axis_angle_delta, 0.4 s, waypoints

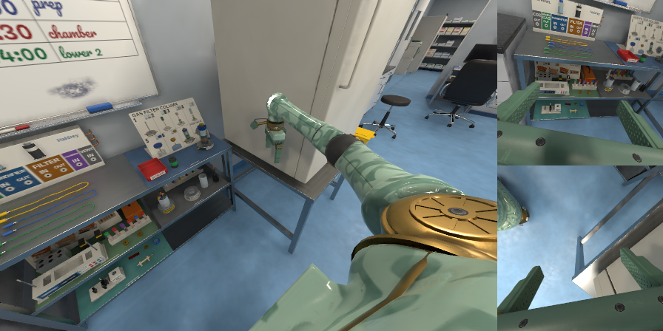R 534 -499 229, 0 0 -100, 91 -41 0, 110. L 359 409 212, 94 -12 -31, -12 -99 0, 110. Base. Head -37 40. Camera 115 -51 658, 61 -46 -64, -60 -80 0

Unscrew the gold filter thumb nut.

right position: 0.1 0.0 0.0
left position: 0.1 0.0 0.0
base: 3.4 0.6 0.0
